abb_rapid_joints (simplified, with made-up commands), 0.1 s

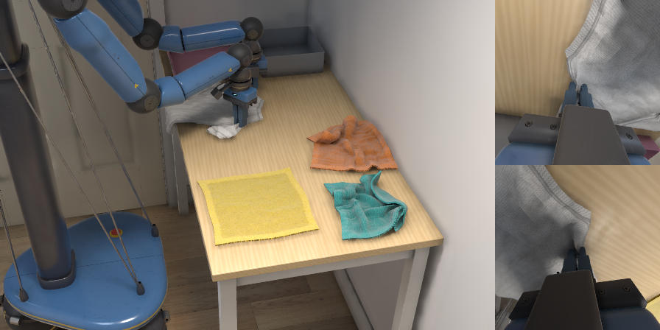R joints -25 21 79 0 -100 -13, 520 -13 15, 0 0 -100, 62 -79 0, 8. L joints -7 27 70 0 -97 -83, 591 156 15, 0 0 -100, -100 0 0, 10. Torso joints 659. Base. Camera 200 -1659 1093, 16 79 -60, 98 -21 0
T_ROB_R: MoveAbsJ [-24.7,21.2,78.9,-0.1,-99.9,-13.5], v10, fine, tool0;
T_ROB_R: g_MoveTo 8.4;
T_ROB_L: MoveAbsJ [-6.7,26.7,70.2,0.0,-97.1,-83.3], v10, fine, tool0;
T_ROB_L: g_MoveTo 9.7;
Set_torso [658.9];
Set_base [0.0,0.0,0.0];

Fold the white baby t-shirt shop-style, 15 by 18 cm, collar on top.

T_ROB_R: MoveAbsJ [-24.5,21.0,78.9,0.0,-99.6,-13.6], v30, fine, tool0;
T_ROB_R: g_MoveTo 7.2;
T_ROB_L: MoveAbsJ [-6.7,26.7,69.9,0.0,-96.7,-83.3], v20, fine, tool0;
T_ROB_L: g_MoveTo 8.2;
Set_base [-0.1,0.0,0.0];
